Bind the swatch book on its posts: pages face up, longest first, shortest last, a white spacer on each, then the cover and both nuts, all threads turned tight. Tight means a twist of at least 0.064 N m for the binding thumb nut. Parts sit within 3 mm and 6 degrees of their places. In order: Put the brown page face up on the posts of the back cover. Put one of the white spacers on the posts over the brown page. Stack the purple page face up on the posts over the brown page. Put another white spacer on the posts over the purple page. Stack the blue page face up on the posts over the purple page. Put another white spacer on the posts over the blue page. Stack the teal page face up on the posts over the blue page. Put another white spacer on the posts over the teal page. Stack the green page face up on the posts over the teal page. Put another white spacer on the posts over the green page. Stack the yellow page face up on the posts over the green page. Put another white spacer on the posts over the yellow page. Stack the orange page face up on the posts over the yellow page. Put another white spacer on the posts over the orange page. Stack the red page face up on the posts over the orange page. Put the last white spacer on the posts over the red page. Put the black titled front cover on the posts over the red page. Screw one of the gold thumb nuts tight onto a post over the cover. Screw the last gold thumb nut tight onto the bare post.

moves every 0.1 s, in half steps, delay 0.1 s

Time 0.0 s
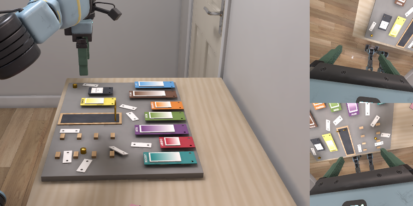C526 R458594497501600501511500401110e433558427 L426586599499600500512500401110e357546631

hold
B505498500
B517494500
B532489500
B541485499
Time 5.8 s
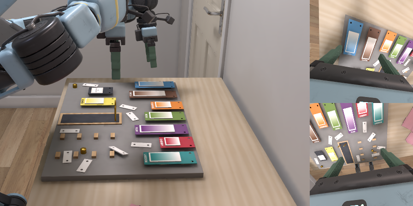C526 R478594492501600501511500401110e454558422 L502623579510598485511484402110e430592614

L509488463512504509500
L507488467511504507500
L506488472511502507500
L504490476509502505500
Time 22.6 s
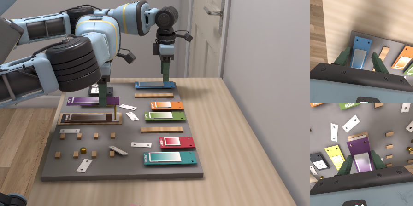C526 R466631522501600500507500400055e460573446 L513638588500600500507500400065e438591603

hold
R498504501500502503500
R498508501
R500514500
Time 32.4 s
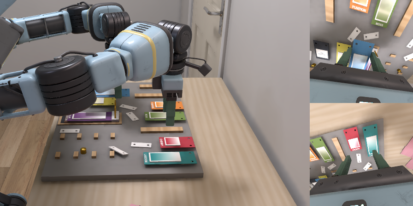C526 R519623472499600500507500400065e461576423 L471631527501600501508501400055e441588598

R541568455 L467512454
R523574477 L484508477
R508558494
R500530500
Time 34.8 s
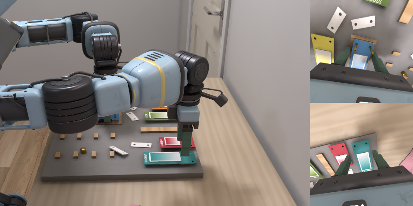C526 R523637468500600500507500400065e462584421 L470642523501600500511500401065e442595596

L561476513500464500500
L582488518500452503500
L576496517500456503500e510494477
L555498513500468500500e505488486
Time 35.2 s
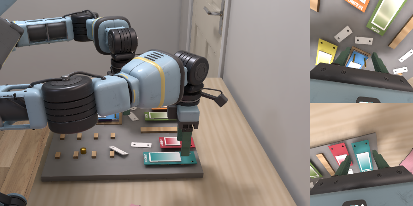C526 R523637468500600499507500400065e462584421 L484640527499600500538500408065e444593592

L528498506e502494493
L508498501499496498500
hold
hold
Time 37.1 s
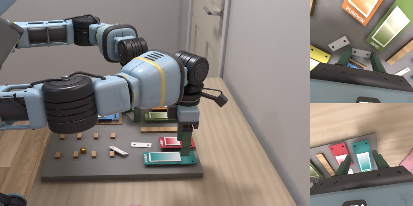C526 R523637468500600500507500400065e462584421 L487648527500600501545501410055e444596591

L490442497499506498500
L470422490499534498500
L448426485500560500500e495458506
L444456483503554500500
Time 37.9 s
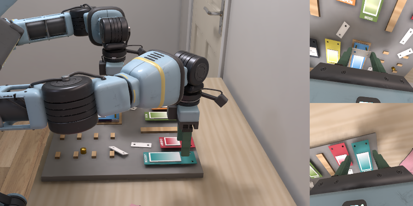C526 R523637468500600500507500400065e462584421 L474632524501600500507500400055e443589593

hold
R500510500 L500506497
R500522497 L500510497
R500528497 L502516499
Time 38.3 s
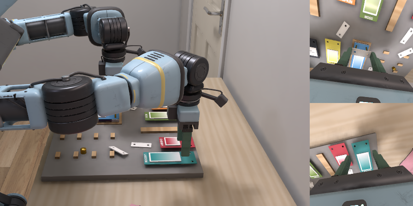C526 R523639468500600500507500400065e463585421 L474633523501600501507501400055e443589593

R500524497502500499500 L500522500
R500518500 L500532500
R500514500 L500538500
R500514500 L500538500
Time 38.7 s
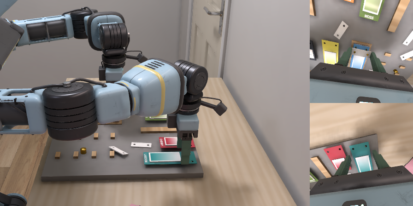C526 R523643468500600500507500400065e463587420 L474638523501600501507501400055e443593594

R500512500 L500532500497500500500
R500508500 L500518500
L500506500
hold
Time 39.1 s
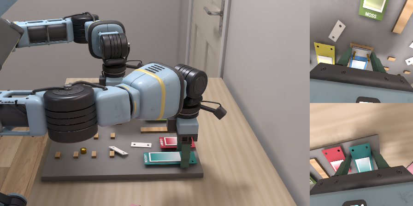C526 R523645467500600500507500400065e463588420 L474644523501600499507499400055e443595594

R500500500500500500483 L500500500500500500510
hold
hold
hold
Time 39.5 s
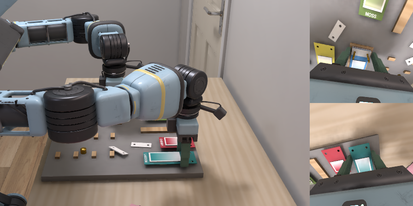C526 R523645467500600500507500400055e463588420 L474644523501600499507499400065e443595594

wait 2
R494476505500500500490e498478501 L500476500
R482456516e498472501 L498448504
R459458542e497474502 L492424519e498478501
R436474565e498480504 L484416538500492500500e482452529
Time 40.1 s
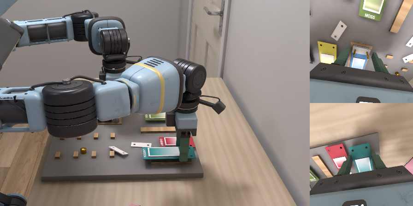C526 R520639470500600500507500400055e462584420 L474636524501600500507500400065e442592595

R426480575e499480511 L472432559500464500500e484458522
R423482577e499482518 L464452578500436500500e457468566
R426482575 L460476589498428501500e446480580
R426480575 L459490595498430501500e436490585
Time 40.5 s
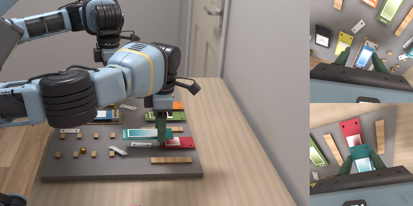C526 R503634488501600500507500400055e462579423 L466622541501600500544499410065e433584609

R425482576500500503500 L458502596500434503500
R425480576 L458500596498434501500
R425482576 L456500597500434500500
R426484575 L457504594501436502500
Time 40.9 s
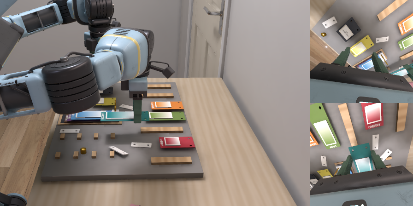C526 R486630505500600500507500400055e462576433 L457622562501600500582499443065e417585626

R426494575 L459518590500442503500
R431504571e494490555 L462536585498450501500e411518551
R446508557 L469558574500464500500
R464510538 L474570558501478502500
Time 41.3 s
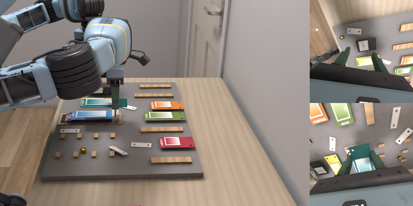C526 R472630520500600500507500400055e461574444 L449630580501600499597499477065e398590637

R482508519 L482562539501488502500
L491542525500492500500
L494522512
hold
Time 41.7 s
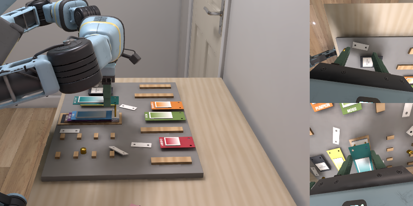C526 R469631523500600501507501400055e461574447 L446640586500600499599500484065e391594640

hold
hold
hold
R500506500 L501510502
R500512500 L500520503
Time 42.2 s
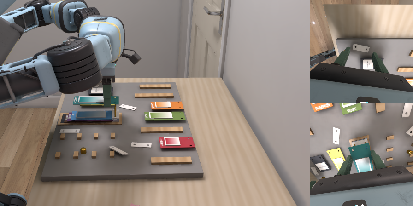C526 R469632523500600501507501400055e461574447 L446641586500600500599500484065e391594640

R500518500 L498524501
R500520500 L498522501502502499500
R499528498 L498520501
R499536498 L500516500
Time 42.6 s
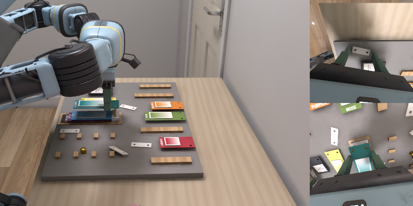C526 R469637523500600501507501400055e461577447 L445646587500600500599500483065e390595640

R500536500 L500512500
R500528500 L500510500
R500516500 L500506500
hold
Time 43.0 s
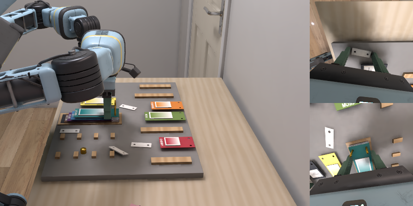C526 R469642523500600501507501400055e462580447 L445647587500600500599500483065e390596640

hold
R500500500500502500510 L500504500500500500483
hold
hold
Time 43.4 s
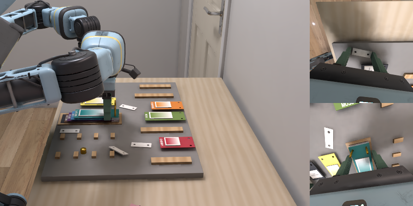C526 R469642523500600501506501400065e462580447 L445647587499600500599501483056e390596640

hold
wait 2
R502476499 L505476494499502498490
R504450495 L511450481499510498500
R509430483500502500500e492458483 L524450446500534500500e561478478
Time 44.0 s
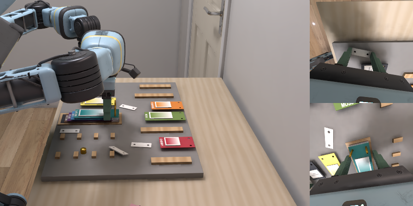C526 R470639522500600501506501400065e462578446 L446644586500600500598500481055e392595640

R518424468500510500500 L540464414501558502500e596476461
R526442452500538500500 L547474398501568502500
R532470443500566500500 L546478396500568500500
R537492431498580501500 L545478395499568498500
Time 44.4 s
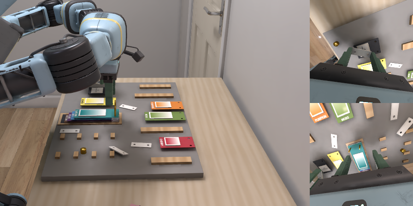C526 R474625514500600501487501401065e460570437 L454636567499600500582501442055e414591629

R543508421498582501500 L546476396499568498500
R548516415499582498500e493496429 L548476395500570500500
R548518412499582498500e490494432 L546480396500568500500
R547520413500582500500 L544488397500560500500
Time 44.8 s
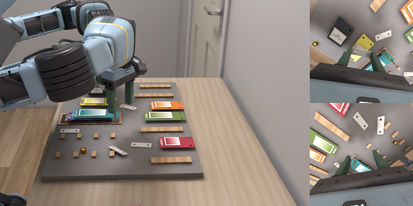C526 R483627497500600500432501427065e459569422 L464631545499600500542501409055e433588610

R547520413500582500500 L544498400499552498500e557490408
R548520415500580500500 L536506422499536498500
R546518419499576498500 L524508446499522498500
R534514436497558500500 L512508473
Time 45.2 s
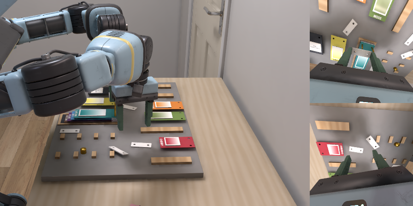C526 R495632476500600501401500487065e457571409 L473631524499600500508500400055e443588594

R523510457498540501500 L504504492500502500500
R511506479500522500500
R504502495
hold
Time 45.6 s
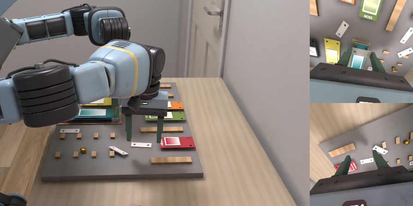C526 R498633470500600500400500506065e456572406 L474632523499600500507500400055e443588593

hold
hold
L500504503
L500508503
L501514502500500497500
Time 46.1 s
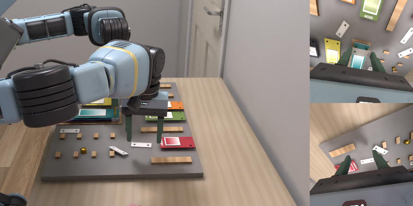C526 R498633470500600500400500506065e456572406 L474633524499600500507500400055e443588593

L500520500
L500528500500500500500
L500532500
L500532500
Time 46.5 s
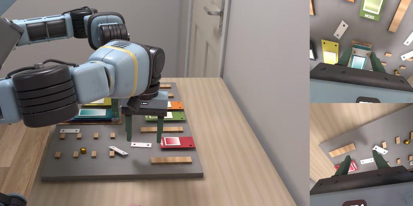C526 R498633470500600500400500506065e456572406 L474638524500600500507500400055e443592594

L500528500500500500510
L500518500
hold
hold
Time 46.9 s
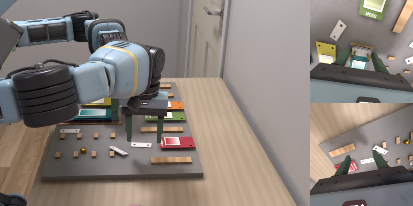C526 R498633470500600500400500506065e456572406 L474642524500600500507500400065e443594594

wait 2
L514484502
L532470503
L561478503
L588492505e513490465
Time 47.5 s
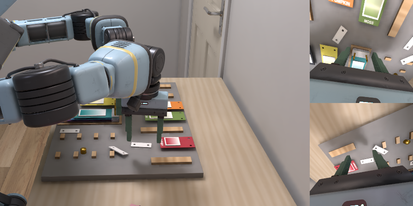C526 R498633470500600500400500506065e456572406 L481638524500600500507500400065e444592591

L602500507e518492451
L603500506e516492445
L596500507
L590498506499498498500
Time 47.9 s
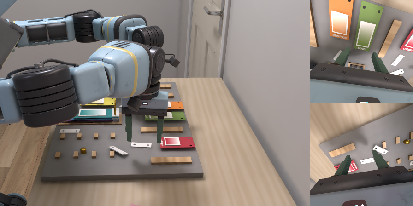C526 R498633470500600500400500506065e456572406 L505638526499600500507500400065e448590579

L575502505
L556502504
L531500501
L512500499
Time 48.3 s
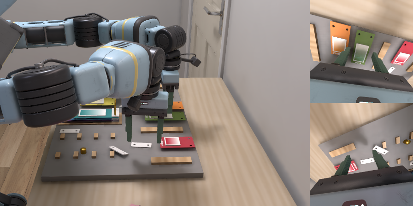C526 R498633470500600500400500506065e456572406 L515638526500600500508500400065e450590567

L503500500
hold
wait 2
L502520499501502502500
L502540499
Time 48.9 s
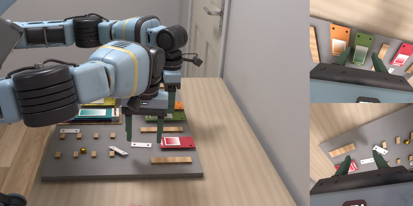C526 R498633470500600500400500506065e456572406 L515638527500600500507500400065e450591567

L502542499
L501528502
L500514500
L500504500
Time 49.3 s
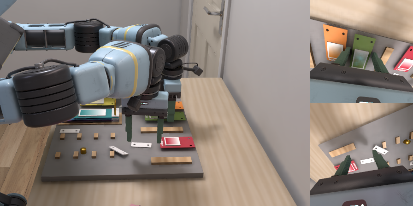C526 R498633470500600500400500506065e456572406 L516646526499600500507500400065e450594566

hold
L500500500500500500483
hold
hold
